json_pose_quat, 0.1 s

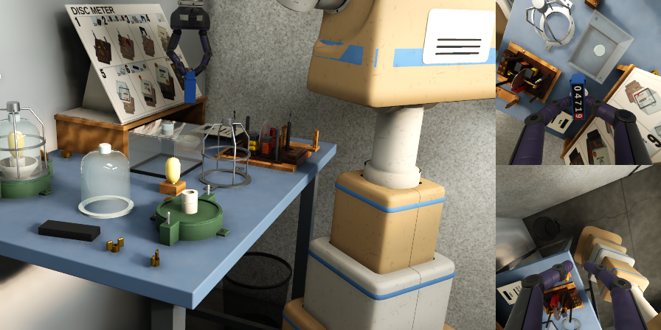R 302 -176 231, 0 0 -100, -96 -27 0, 15, tips 0 -16 146, 0 15 147. L 364 345 219, -1 0 -100, 32 95 -1, 15, tips 0 16 145, 0 -15 146. Base. Camera -828 892 413, 81 -49 -31, -50 -86 5
{"right": {"position": [0.302, -0.176, 0.231], "rotation": [0.001, -0.796, 0.605, -0.001], "gripper": 0.015, "thumb": [0.000, -0.016, 0.146], "index": [0.000, 0.015, 0.147]}, "left": {"position": [0.364, 0.345, 0.219], "rotation": [0.004, -0.163, -0.987, 0.003], "gripper": 0.015, "thumb": [0.000, 0.016, 0.145], "index": [0.000, -0.015, 0.146]}, "base": [0.000, 0.000, 0.000]}

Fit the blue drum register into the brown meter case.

{"right": {"position": [0.303, -0.176, 0.230], "thumb": [0.000, -0.017, 0.146]}, "left": {"position": [0.365, 0.345, 0.219], "rotation": [0.003, -0.163, -0.987, 0.004], "gripper": 0.000, "thumb": [0.000, 0.005, 0.141], "index": [0.000, 0.001, 0.139]}, "base": [0.005, 0.000, -0.036]}
